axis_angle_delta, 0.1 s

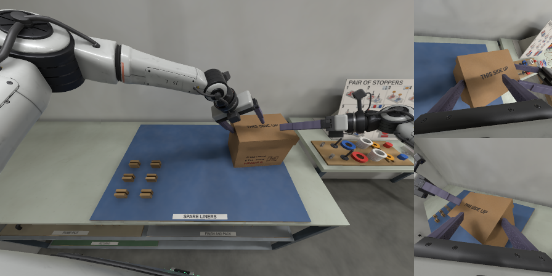R 614 -242 973, 34 79 -50, 64 -59 -49, 112. L 596 -77 979, 41 -48 -78, -1 -85 53, 112. Base. Head 9 45. Camera 150 12 1334, 70 11 -71, 15 -99 0

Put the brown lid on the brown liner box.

right position: -0.2 0.5 -1.7; rotation: 0.59 0.08 0.80 0.9; gripper: 11.2
left position: 0.0 -0.3 -1.7; rotation: -0.89 -0.22 -0.41 0.7; gripper: 11.2
base: 0.0 0.0 0.0
